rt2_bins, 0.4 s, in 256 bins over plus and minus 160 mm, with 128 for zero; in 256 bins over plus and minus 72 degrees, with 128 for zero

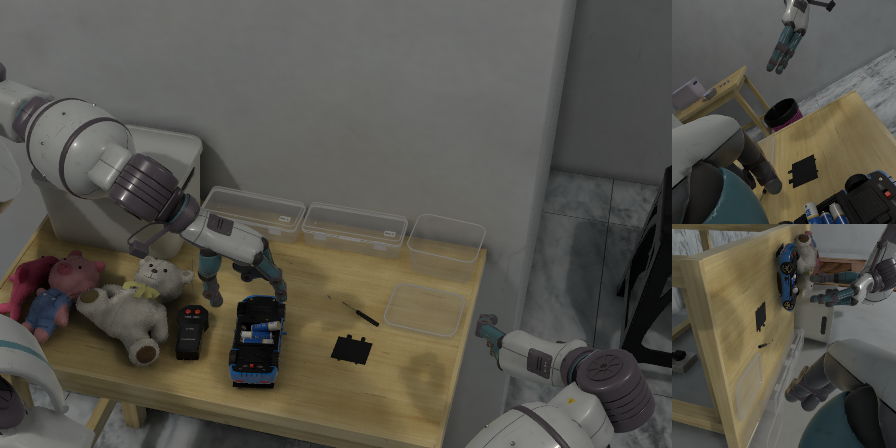R 905 -246 137, 63 59 -50, -69 73 0, 119, tips 21 -14 152, 29 128 154, 6 130 155. L 590 91 103, 15 -10 -98, -81 56 -18, 59, tips 22 -3 154, 22 -110 155, 8 -54 92. Camera 67 -1086 1388, 38 65 -66, 86 -50 0

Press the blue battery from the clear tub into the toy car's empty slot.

0 128 128 128 128 128 128 0 128 128 128 128 128 128 128 128 128 131 127 117 126 125 128 170 128 114 128 129 142 128 128 128 125
